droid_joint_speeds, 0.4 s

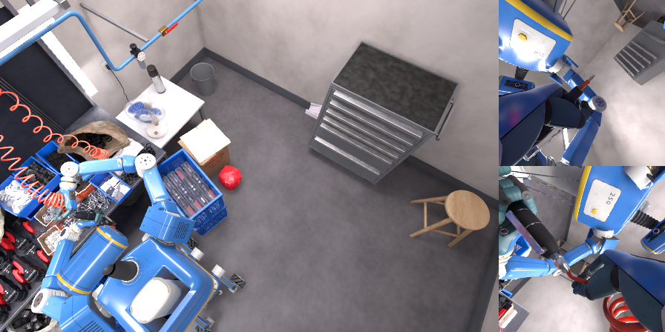R joints 73 45 -52 86 -28 74 32, 519 54 376, 14 94 -32, -99 15 0, 0, tips 14 43 124, 22 48 125, 5 47 125. L joints 50 36 -65 79 2 70 -18, 507 -76 221, 26 -93 25, 94 19 -29, 0, tips 36 -64 102, 20 -36 70, 6 -34 70. Torso joints 560. Base. Camera -360 -236 1559, 25 -33 -91, -81 -59 -1

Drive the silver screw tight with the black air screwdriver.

[0.00, 0.00, 0.00, 0.00, 0.00, 0.00, 0.00, 1.00, 0.000, 0.000, 0.000, 0.000, 0.000, 0.000, 0.000, 0.000, 0.000, 0.00, 0.00, 0.00, 0.00, 0.00, 0.00, 0.00, 1.00, 0.000, 0.000, 0.000, 0.000, 0.000, 0.000, 0.000, 0.000, 0.000, 0.000, 0.000, 0.000, 0.000]
